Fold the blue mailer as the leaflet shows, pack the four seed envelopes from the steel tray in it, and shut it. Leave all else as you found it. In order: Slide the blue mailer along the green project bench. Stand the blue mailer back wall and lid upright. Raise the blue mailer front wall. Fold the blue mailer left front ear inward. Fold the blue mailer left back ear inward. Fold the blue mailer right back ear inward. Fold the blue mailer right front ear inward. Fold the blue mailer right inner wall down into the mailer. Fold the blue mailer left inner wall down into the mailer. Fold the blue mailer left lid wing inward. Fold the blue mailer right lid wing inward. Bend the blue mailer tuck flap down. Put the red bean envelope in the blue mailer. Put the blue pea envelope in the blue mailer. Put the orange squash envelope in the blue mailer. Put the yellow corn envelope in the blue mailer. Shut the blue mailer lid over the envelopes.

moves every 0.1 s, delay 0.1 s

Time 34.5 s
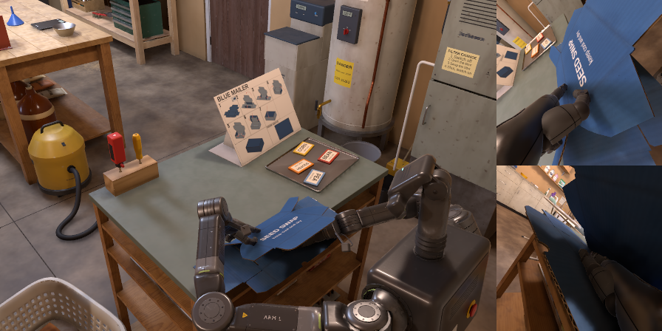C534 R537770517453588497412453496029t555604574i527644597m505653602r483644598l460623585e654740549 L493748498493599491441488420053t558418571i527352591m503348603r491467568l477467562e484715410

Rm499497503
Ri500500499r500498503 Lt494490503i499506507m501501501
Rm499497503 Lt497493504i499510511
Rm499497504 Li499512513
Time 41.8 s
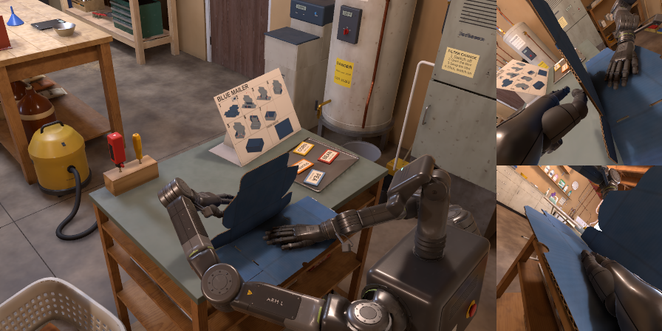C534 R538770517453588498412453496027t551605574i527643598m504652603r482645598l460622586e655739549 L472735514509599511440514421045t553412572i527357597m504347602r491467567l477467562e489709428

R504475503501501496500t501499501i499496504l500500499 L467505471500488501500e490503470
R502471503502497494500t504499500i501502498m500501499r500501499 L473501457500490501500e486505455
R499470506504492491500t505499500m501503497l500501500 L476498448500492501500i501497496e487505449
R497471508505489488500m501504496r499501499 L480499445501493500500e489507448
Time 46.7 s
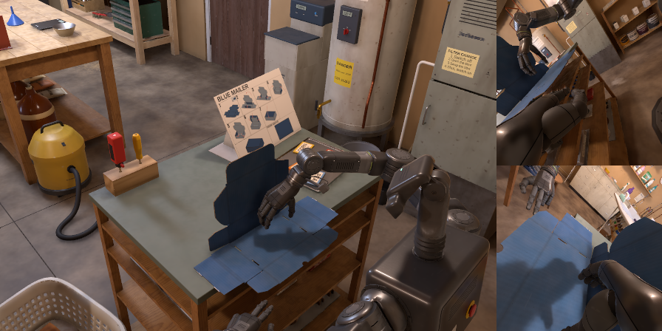C534 R527744530495599509416500446085t515497624i521597625m504597625r488597622l472596607e624706555 L510777443514595527457531415044t553412572i527357598m504347602r491467567l477467562e503707342

R502525500 L538498546
R501521500 L535497544e480527532
R502518500 L525497529501500500500
R501514499 L511497513
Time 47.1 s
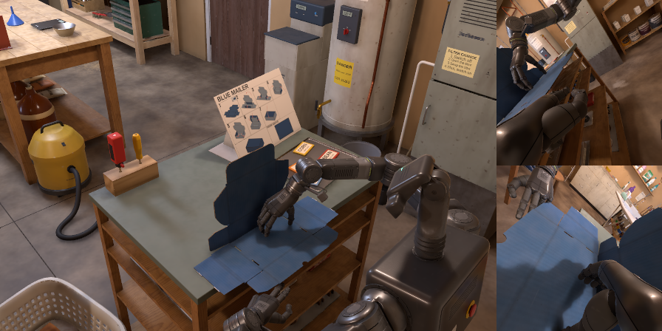C534 R527752530494599508416500446085t515497624i520597625m504597625r488597622l472596607e625711555 L522776459514595527456531416045t553412572i527357598m504347602r491467567l477467562e496717353

R502512499501500499500i501499500
hold
hold
hold
R503512501i503500500
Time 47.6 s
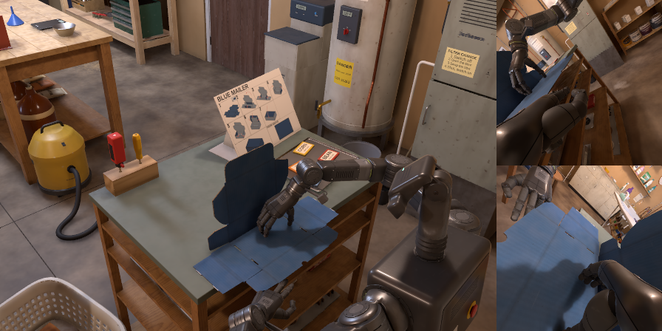C534 R527752529493599509416499446085t514496624i520596625m504596625r488597622l472596607e625711555 L523776460514595528456531416045t553412572i527357598m504347602r491467567l477467562e496718353

Rt502502501i503500501
L499500501
Rt502502500
hold
Rt501504500i501498500m500498500
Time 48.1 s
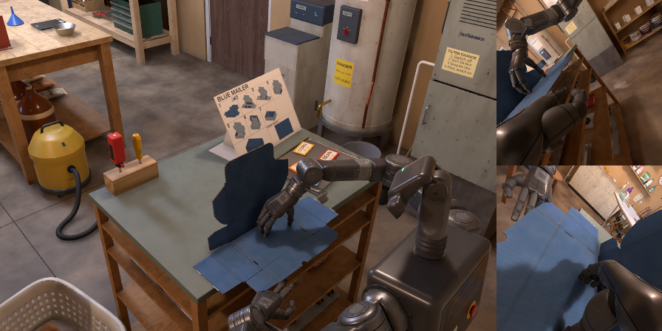C534 R527752530493599509415499447085t514497624i520597626m504597625r488597622l472596607e625711555 L523776460514595528457531416045t553412572i527357597m504347602r491467567l477467562e496718353

Rt501510501i501494500m500497500 Ll501499501
Rt501511502i501494501
R502512500t501507501i501496501m500499500 L499492504
Rt501506501i501497501 L497479510499499500500
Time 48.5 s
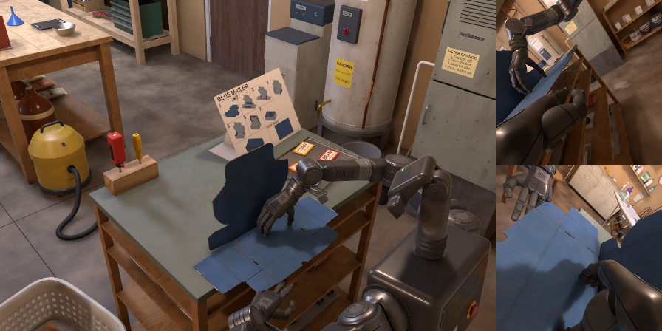C534 R527752530493599509415499447084t514497624i520597625m504595625r488597622l472596607e625711555 L523776460514595528457531416045t553412572i527357597m504347602r491467567l478466563e496718353

Rt501504501 L497467513499498501500l499501499
Rt501504501i502498501 L502460511497497501500m499499499l498501499
Rt501503500m500501500 L503458511495496502500m497497497l498502498
Ri502499500 L501457514493494503500m496495495l498501499
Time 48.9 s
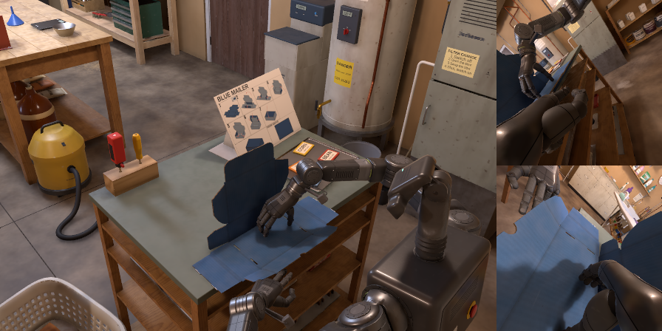C534 R527752530493599509415499447084t514497624i519596625m504595625r488597622l472596607e625711555 L523763463512596526459528413044t553412572i527357597m506349604r491467567l477468562e495715355

L494460522490493504500m495494492l500500499
Rt501502501 L489465528488492504500m494493491l501499501
L483473533485491505500m495493489
L481482534483491506500m494492488e480494560
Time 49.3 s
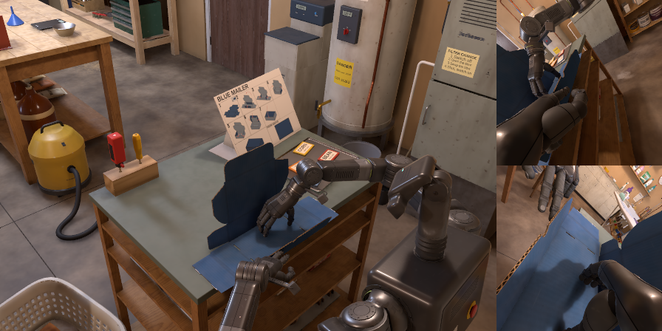C534 R527752530493599509415499447084t514497624i518597625m504595625r488597622l472596607e625711555 L519751471504599512466512407045t553412572i527357597m505346602r491467567l477467562e488716369

L482493531483492506500m493494490
L485504524483494506500m492497495
L490509515487496504500m492503504
L494506507492497503500m494505507
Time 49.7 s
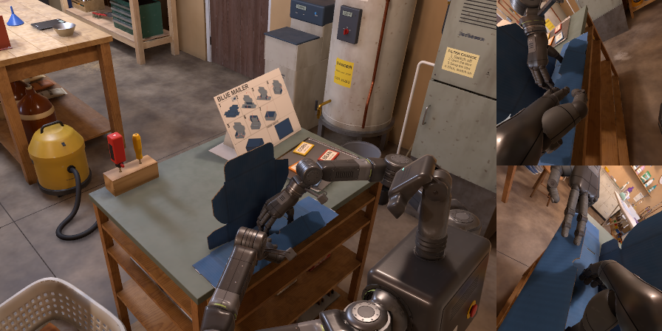C534 R527752530493599509415499447084t514497624i518597625m504595625r488597622l472596607e625711555 L513750479498600492472492404048t553412572i527356597m505340591r491467567l477467562e483713387

Lm493505507
L497506503m492505507
Lm490505507
Lm488506508
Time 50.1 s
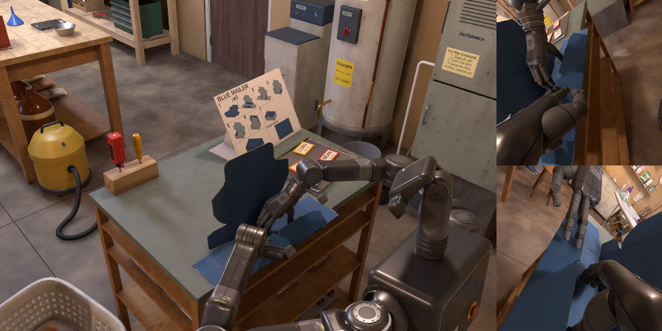C534 R527752529493599510415499447084t513497624i518597625m504595625r488597622l472596607e625711555 L513750479497600493472492404048t553412572i527356597m506340592r491467567l477467562e483714387

Lm487508510
Lm486511513
Lm486513515
Lm486514515
Lm487514515
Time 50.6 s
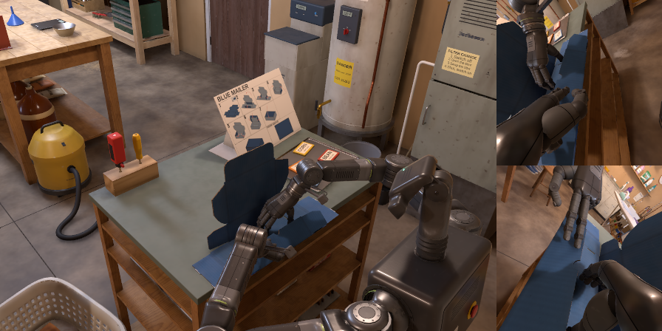C534 R527752530493599510415500447084t513497624i518597625m504595625r488597622l472596607e625711555 L513750480497600494471493404047t553412572i527356597m504342596r491467567l477467562e483714387

hold
Lm488514514
hold
hold
Lm489514514
hold
hold
hold
Lm490514514
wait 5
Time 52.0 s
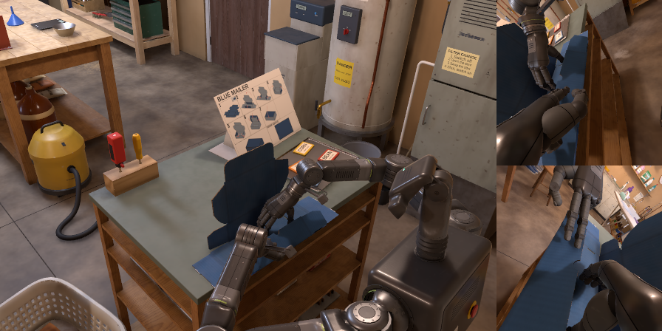C534 R527752530493599510415500447084t513497624i518597625m504596625r488597622l472596607e625711555 L513749480497600495471494404047t553412572i527356597m504343597r491467567l477467562e483714387

hold
hold
hold
hold
hold
Lm491514514
hold
hold
hold
hold
Lm490514514
hold
hold
hold
hold
hold
hold
hold
Lm489514514
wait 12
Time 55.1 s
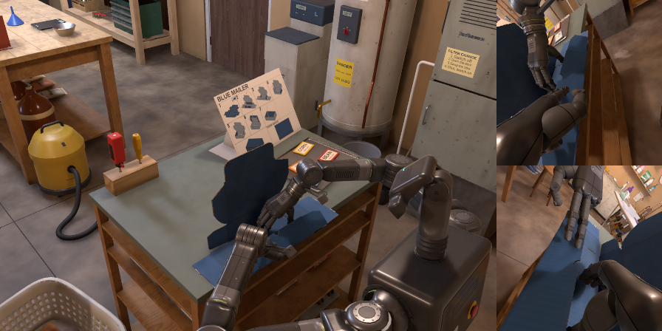C534 R527752530493599510415500447084t513497624i518597625m504596625r488597622l472596607e625711555 L513749480497600495471494404047t553412572i527355596m504343597r491467567l477467562e483714387

hold
hold
hold
hold
hold
hold
hold
hold
hold
hold
hold
Lm490514514
hold
hold
hold
hold
hold
Lm489514514
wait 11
L499503491499500498500
L501499481505504496500
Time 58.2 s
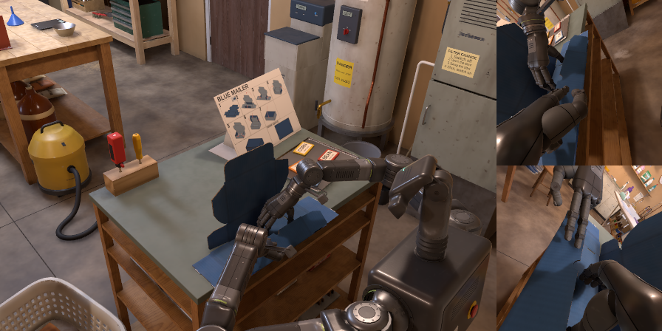C534 R527752530493599510415500447084t513497624i518597625m504596625r488597622l472596607e625711555 L513749479497600496470495405047t553412572i527355596m502344599r491467567l477467562e483714386

L503497470508508495500m492514514
L504498465506510496500m501509508
L501502460502510499500m510499499
L498505461498509500500m514490490
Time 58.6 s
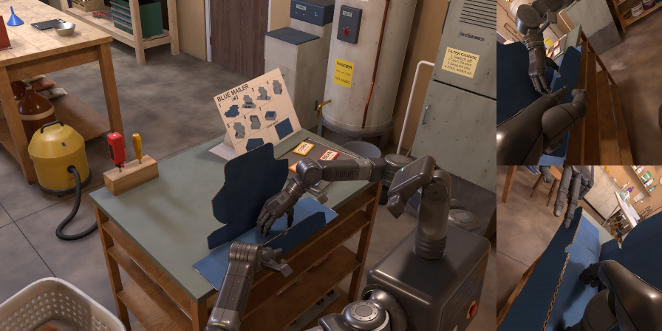C534 R527752530494599509415499447084t514497624i519597625m504595625r488597622l472596607e625711555 L514749465501600506457506410041t553412572i527355596m502356611r491467567l477467562e488714368

L498504474m507489490
L499502489m500493494
Lm497498498
L500500501499500500500
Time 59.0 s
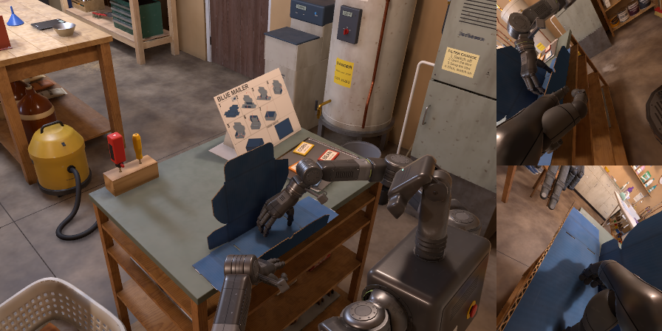C534 R527752530494599509415499447084t514497624i519597625m504595625r488597622l472596607e625711555 L514750460502600504455504411046t553412572i527355596m505346602r491467567l477467562e491712362

hold
L492500497497503502500
L476500490492506505500
L462500485488509508500
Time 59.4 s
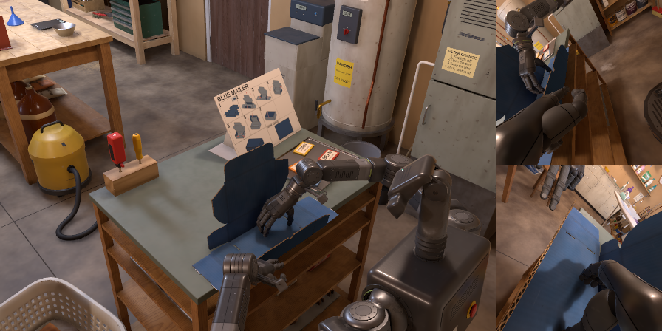C534 R527752530494599509415499447084t514497624i519597625m504595625r488597622l472596607e625711555 L511750458499600500451499413046t553412572i527355596m505346602r491467567l477467562e490712363

L457500482485510509500
L460501487486508508500
L464502495489506507500e493497517
L468501508493504505500
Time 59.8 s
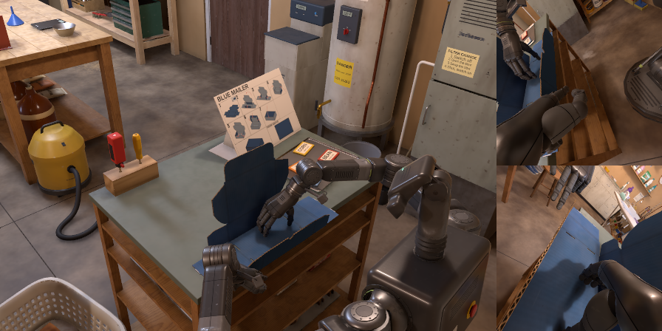C534 R527752530493599509415499447084t514497624i519597625m504595625r488597622l472596607e625711555 L495750452489598483443480420046t553412572i527355596m505346602r491467567l477467562e488712367

L473499520497504503500
L478497529500505502500
L483497534501506502500m499500500
L489497536502508503500m497500500
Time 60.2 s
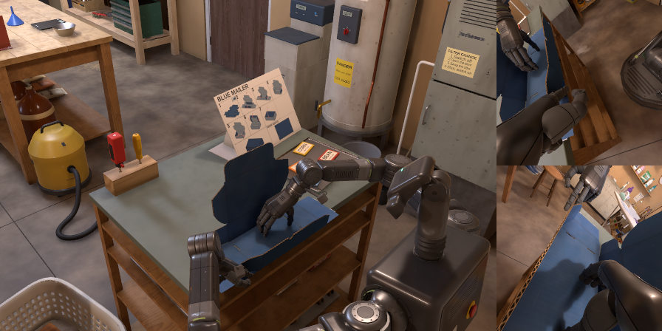C534 R527752530493599509415499447084t514497624i519597625m504595625r488597622l472596607e625711555 L485750460485597482439477425045t553412572i527355596m506347602r491467567l477467562e485712379

L495498538503510504500m495500500
L501498538504511505500m493500499
L506499538505512506500m494499498
L510499537505512506500m497498496
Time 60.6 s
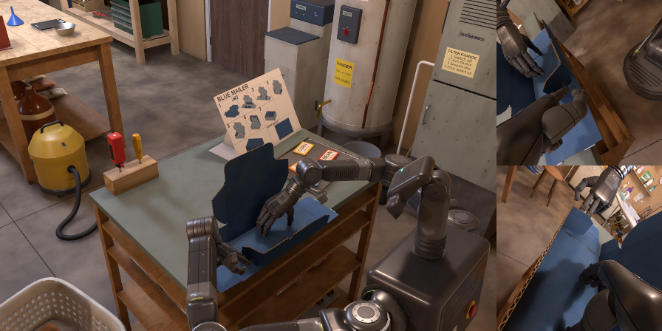C534 R527752530494599509415499447084t514497624i519597625m504595625r488597622l472596607e625711555 L484749475477597489430476433045t553412572i527355596m500348603r491467567l477467562e483713392

L514500536505513506500m502496496e501499530
L518500532505514506500m506496496e501498527
L523500528505514507500i500498497m507498499e502498523
L526500520504514507500i501496493m503502502
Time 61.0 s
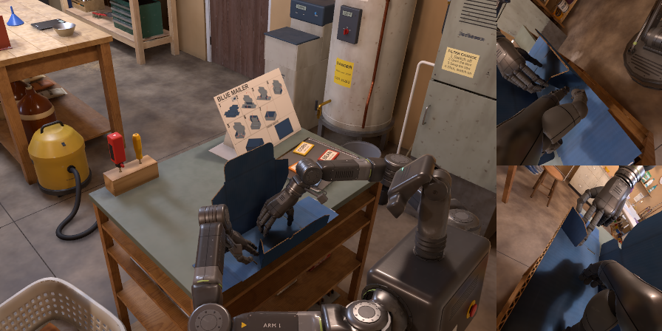C534 R527752530494599509415499447084t514497624i519597625m504595625r488597622l472596607e625711555 L489750488468595500421474445047t553412572i526356596m505344598r491467567l477467562e483713403

L528499512503513507500m499503503
L523500505502510505500
L513500501501506502500i502496494
Li502496493
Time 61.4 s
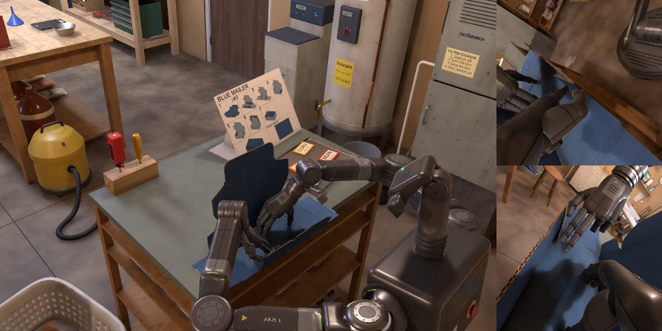C534 R527752530494599509415499447084t514497624i519597625m504595625r488597622l472596607e625711555 L497749492462592507416469455046t553412572i527354594m504347601r491467567l477467562e483713407

Li503496493
L501499500500500500500
Li504496493
Li504496493
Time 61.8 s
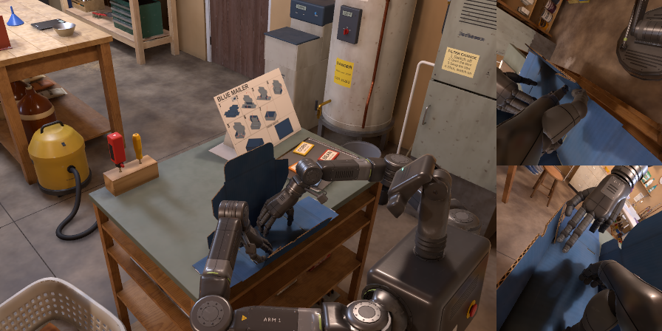C534 R527752530494599509415499447084t514497624i519597625m504595625r488597622l472596607e625711555 L497749492462592507416469455046t553412572i527353593m504347601r491467567l477467562e483713407

L498499499500500500500
L486499495499494497500
L472499488497487494500i503496493
L466499478496483492500i501496493
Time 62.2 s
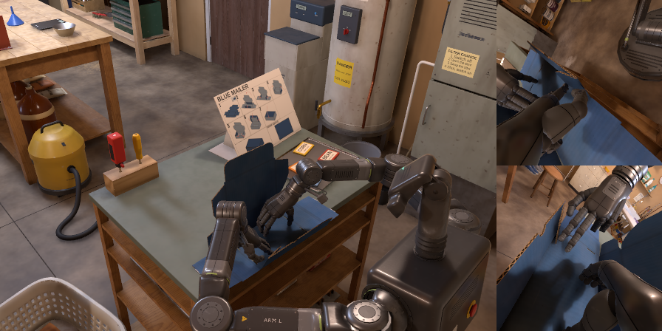C534 R527752530494599509415499447084t514497624i519597625m504595625r488597622l472596607e625711555 L491749489467594502420473447047t553412572i530351590m504347601r491467567l477467562e483713404

L469499470495483492500i498497495
L471499466495485493500i498501502
L468498469495487494500i498503504
L459498480496491495500i499503505e499494490
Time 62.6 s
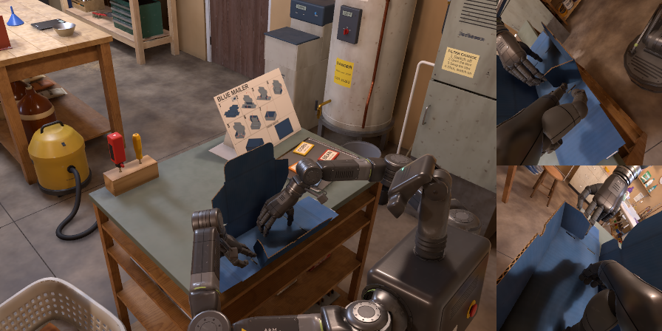C534 R527752530494599509415499447084t514497624i519597625m504595625r488597622l472596607e625711555 L481749477475597492428476435047t553412572i528352591m504347601r491467567l477467562e483713395

L450497491496493495500i499504505
L445497502496495495500i499504504
L445497509496496496500
L451500520497497498500i500501501
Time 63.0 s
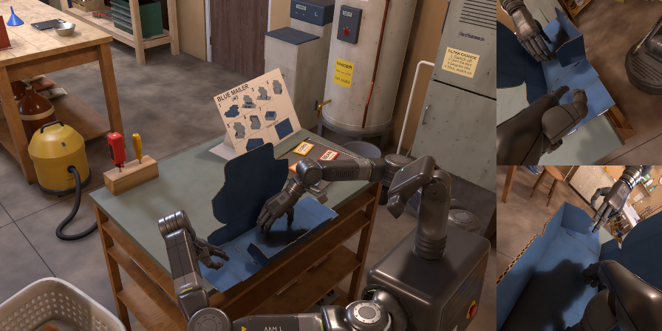C534 R527752530494599509415499447084t514497624i519597625m504595625r488597622l472596607e625711555 L461749475484598485432478430045t553412572i527357597m504347601r491467567l477467562e483711401

L459502532498497500500
L473505541499497501500
L486504542499498502500
L504503532499499502500
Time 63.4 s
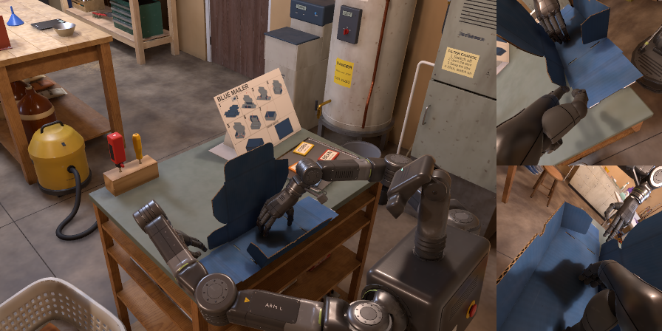C534 R527752530494599509415499447084t514496624i519596625m504595625r488597622l472596607e625711555 L449750488486597483434478428045t553412572i527357597m504347601r491467567l477467562e487707425

L520501518499499502500
L528500499e490509469
L531500485e486510456
L532499479i500499500e488508455
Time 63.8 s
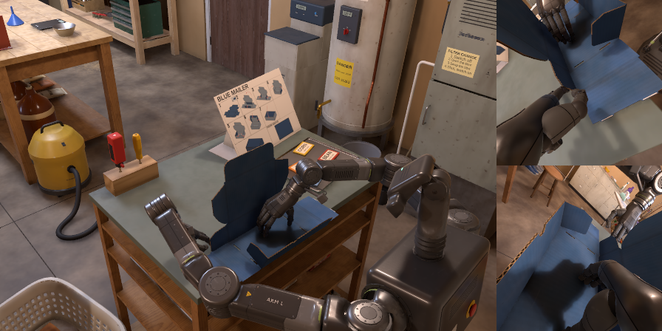C534 R527752530494599509415499447084t514497624i519597625m504595625r488597622l472596607e625711555 L457751490484597482436476428045t553412572i527357597m504347601r491467567l477467562e485709419

L535499481
L537497485i501500500
L538496489500499500500i503501500
L539495493500497500500i505497495
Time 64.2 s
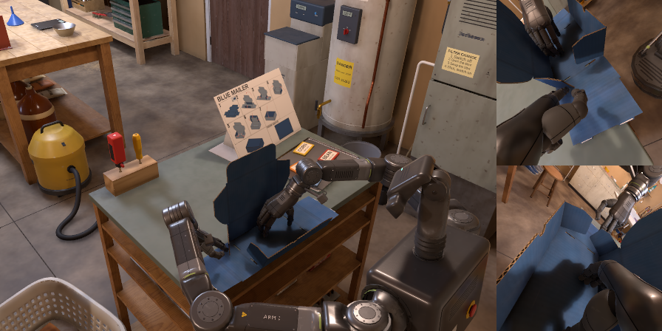C534 R527752530494599509415499447084t514497624i519597625m504595625r488597622l472596607e625711555 L471750484483597482436476427044t553412572i526357598m504347601r491467567l477467562e483712406

L538495498500495499500i505498495
L537495506500491499500i504498496
L535497513500488499500i499501501m501499499
L531500520500485500500i497501503m502500500
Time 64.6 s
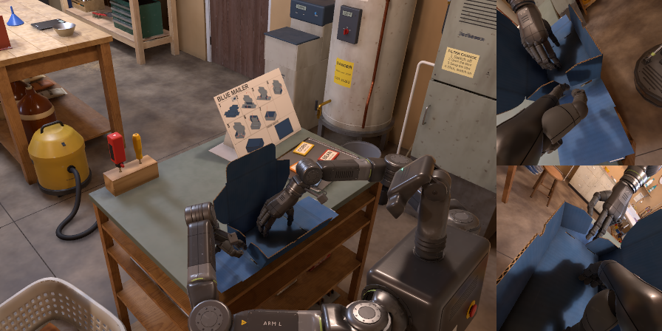C534 R527752530494599509415499447084t514497624i519597625m504595625r488597622l472596607e625711555 L485749485486597480444476420045t553412572i531355593m504348603r491467567l477467562e483712403

L526502523500484499500m503500501e502498514
L518503525500484500500i498501502m502501502e502497517
L512502524501485500500e502497517
L507502517m498498498
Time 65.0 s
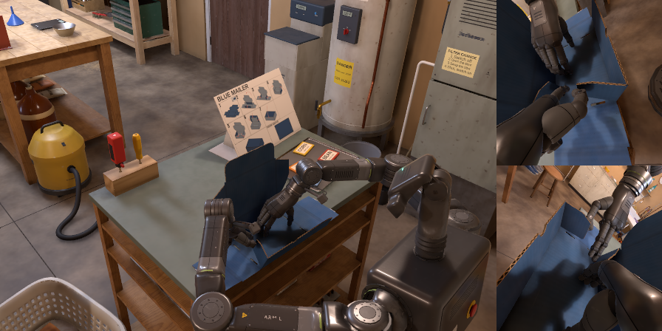C534 R527752530494599509415499447084t514497624i519597625m504595625r488597622l472596607e625711555 L493750494490597478462476411044t553412572i527356596m507349605r491467567l477467562e483712409

L503500508500496500500m496496494
L500499501500499500500m494494492
Lm494495492
hold
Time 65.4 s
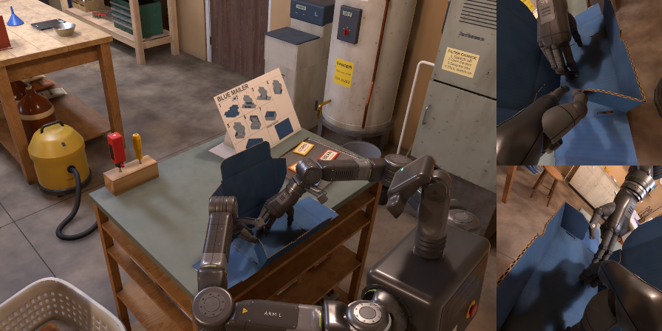C534 R527752530494599509415499447084t514497624i519597625m504595625r488597622l472596607e625711555 L493750496491597478465476409046t553412572i527356596m502344598r491467567l477467562e484712411

L500500500m498500499
Lm502504504
Lm505507509
Lm508505507
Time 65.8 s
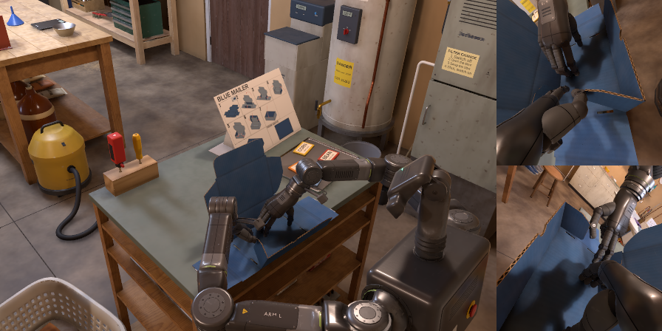C534 R527752530494599509415499447084t514497624i519597625m504595625r488597622l472596607e625711555 L493750496491597478465476409045t553412572i527356596m503347601r491467567l477467562e484712411

L498499494500503500500m507505507
L492497482500510500500m504505506
L485496473500516500500m498501501
L478496471500519500500m494496496
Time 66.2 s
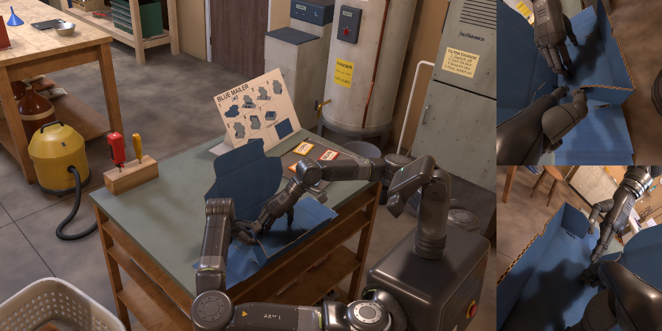C534 R527752530494599509415499447084t514497624i519597625m504595625r488597622l472596607e625711555 L490749491489597479456476414042t553412572i527356596m510353609r491467567l477467562e483712406

L473495475500517500500m495494494
L469493480501513499500
L473486486503506497500m499499498
L481477493506498495500m500499498
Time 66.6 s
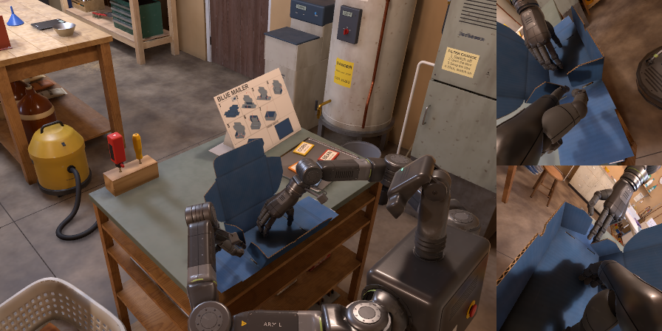C534 R527752530494599509415499447084t514497624i519597625m504595625r488597622l472596607e625711555 L479746482488598484441480422044t553412572i527356596m505348604r491467567l477467562e483712401

L490473499507493495500m500497496
L496482500
L500493501m500495494
Lm500497496
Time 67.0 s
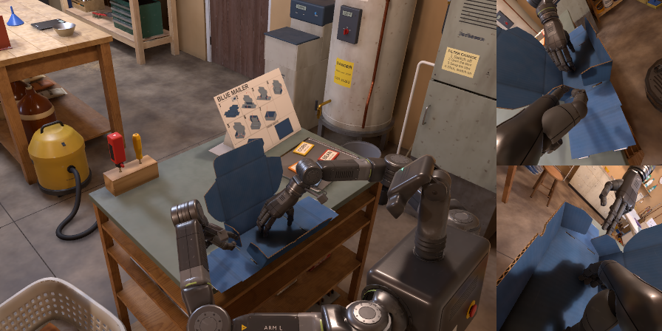C534 R527752530494599509415499447084t514497624i519597625m504595625r488597622l472596607e625711555 L477740482492599489445486418045t553412572i527356596m505346601r491467567l477467562e482711399

Lm500499498
Lm500501501
Lm500502502
Lm500502502
L502499500
hold
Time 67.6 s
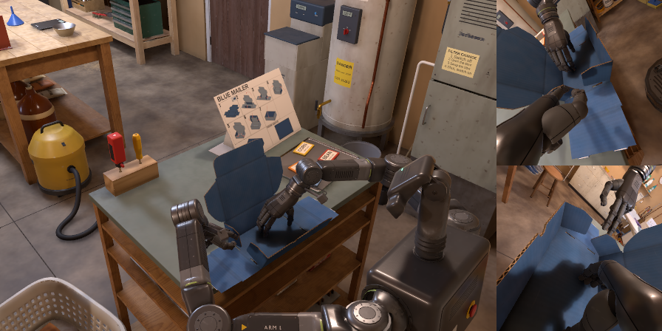C534 R527752530494599509415499447084t514497624i519597625m504595625r488597622l472596607e625711555 L477740482492599489445486418045t553412572i527356596m505347602r491467567l477467562e482711399

hold
hold
hold
R505500499500496499500 L509489506503500498500t511514515i496533524m499545524r498487535l500498524e500495500
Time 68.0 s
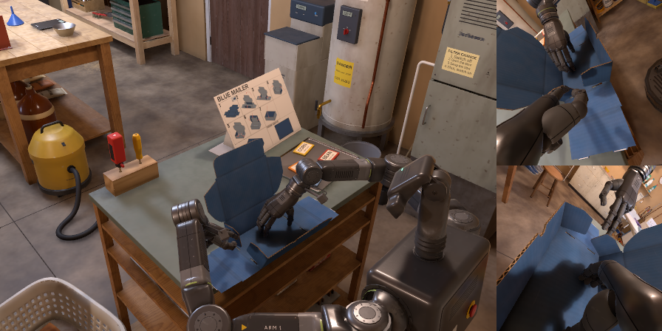C534 R527752530494599509415499447084t514497624i519597625m504595625r488597622l472596607e625711555 L477740482492599489445486418045t553412572i527356596m505347602r491467567l477467562e482711399

R508488500501493500500 L518477512506500495500t510539535i494547529m499551523r496437554l497474546
R514479505502492501500 L524468515509500494500t487566548i495539522m500540514r497437546l493437539
R522474512502494501500t501499499i501500500m500501500 L525469513508500494500t453574537i498520507m500519502l495443520
R534480522501496499500e527490504 L517479508506500497500m500509501r500484500l502468500
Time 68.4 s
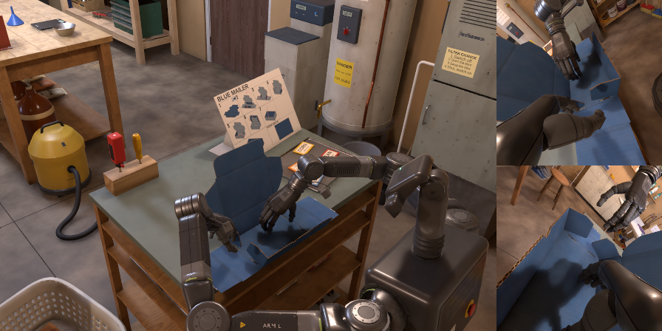C534 R531747532492599510420500440082t515499625i521596625m504596625r488597622l472596607e628709556 L484730488499600498444498417059t546474622i521401625m504397625r488408622l471415610e482708400

R543486531501499497500e535492504 Lt472529502l501489496
R547490538501500496500t500499500e538494503 L502499501t491511498m500503500l501493498
R547493539501501495500e535496502 Lt501506499
R544493542500501493500e529495500 Lt497502499
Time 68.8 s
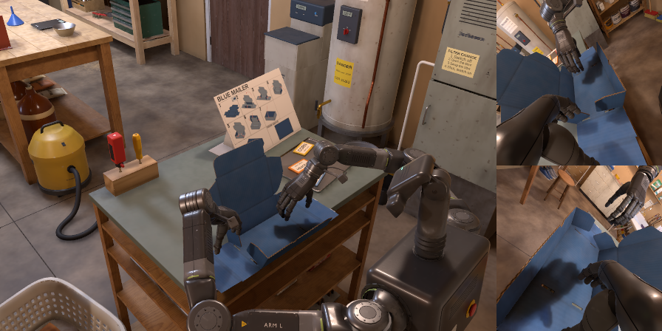C534 R548742545496599512421504439084t515497624i521596625m504597625r488597622l472596607e643706557 L487728489500600500444500417083t518502624i521404625m504404625r487404622l472403606e482708400

R542493543500501492500e522494499 L503499502t497501500
R539492546500502491500 L518499514501500501500
R538494547500502490500 L535501528502500502500
R537494549500502490500 L547501538503500503500
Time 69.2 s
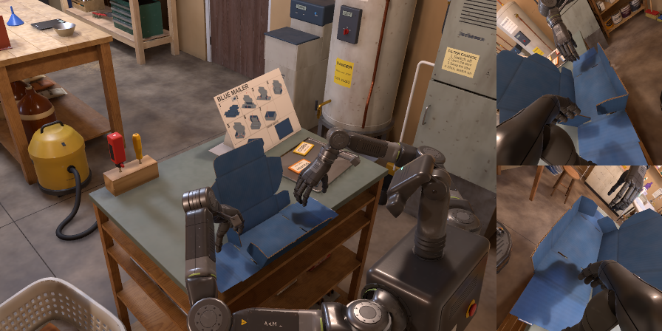C534 R565740565509599512421514441084t515497624i521596625m504597625r488597622l472596607e650704557 L494729496498600502444500417084t515503624i521404625m504404625r487404622l472403606e483708404

R535495546500502490500 L547502540504500503500e505498533
R523496530 L542510535503500503500e505500529
R510497512 L535521528502500503500
R501498501501500499500 L528532522502500503500
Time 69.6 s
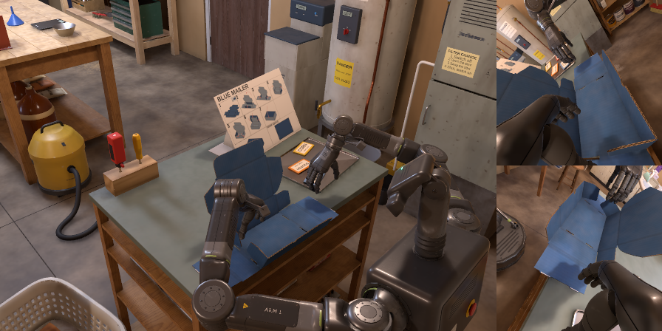C534 R573739576516598511421520442084t515497624i521596625m504597625r488597622l472596607e650703557 L508733509494600504444500417084t515503624i521404625m504404625r487404622l472403606e484709415

L521537518
L514539512501500502500
L509536507
L505530503
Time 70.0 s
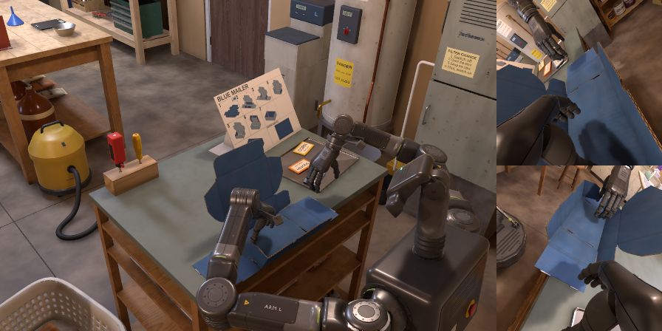C534 R573739576517598512421520442084t515497624i521596625m504597625r488597622l472596607e650703557 L515748515491600505444500417084t515503624i521404625m504404625r487404622l472403606e486715420

R500499498 L502525500
L500519499
L499516498e500505497
L499515498
